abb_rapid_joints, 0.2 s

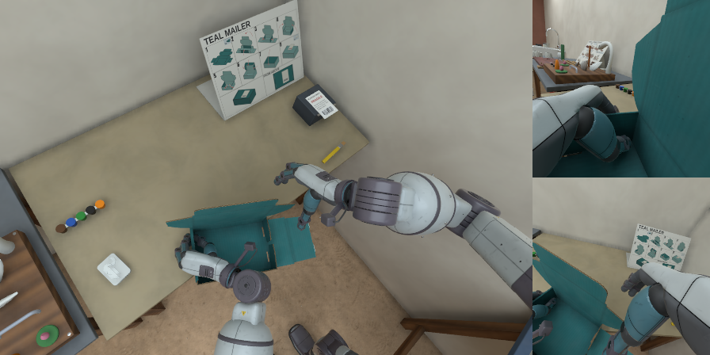R joints 37 41 -35 135 27 -98 74, 538 -130 248, 2 26 -97, 96 -29 -5, 111, tips 21 -8 154, 30 124 154, 6 124 154. L joints 20 22 -44 104 -40 -74 126, 653 113 29, 69 -19 -69, -45 -87 -21, 2, tips 25 -43 152, 31 -66 155, 7 -64 154. Torso joints 552. Base. Camera 456 173 950, 22 -37 -90, -62 -76 16
T_ROB_R: MoveAbsJ [36.8,41.0,-35.1,135.4,26.6,-97.8,74.5], vmax, fine, tool0;
T_ROB_R: g_MoveTo 111.4;
T_ROB_R: Set_thumb [20.8,-7.8,153.6];
T_ROB_R: Set_index [29.9,124.3,154.4];
T_ROB_R: Set_middle [6.1,123.8,154.2];
T_ROB_L: MoveAbsJ [19.9,22.2,-43.6,103.9,-39.5,-74.1,126.3], vmax, fine, tool0;
T_ROB_L: g_MoveTo 2.2;
T_ROB_L: Set_thumb [25.4,-42.8,152.2];
T_ROB_L: Set_index [31.1,-66.5,155.3];
T_ROB_L: Set_middle [6.5,-64.4,154.0];
Set_torso [551.6];
Set_base [0.0,0.0,0.0];

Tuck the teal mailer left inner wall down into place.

T_ROB_R: MoveAbsJ [36.7,41.1,-35.2,135.3,26.6,-97.7,74.5], vmax, fine, tool0;
T_ROB_R: Set_thumb [20.8,-8.1,153.1];
T_ROB_R: Set_index [29.9,124.8,154.7];
T_ROB_R: Set_middle [6.1,124.5,154.1];
T_ROB_L: MoveAbsJ [20.2,19.3,-43.1,101.9,-42.2,-77.6,127.3], vmax, fine, tool0;
T_ROB_L: g_MoveTo 0.0;
T_ROB_L: Set_thumb [24.6,-69.3,142.0];
T_ROB_L: Set_index [28.8,-43.6,144.2];
T_ROB_L: Set_middle [6.1,-54.7,149.3];
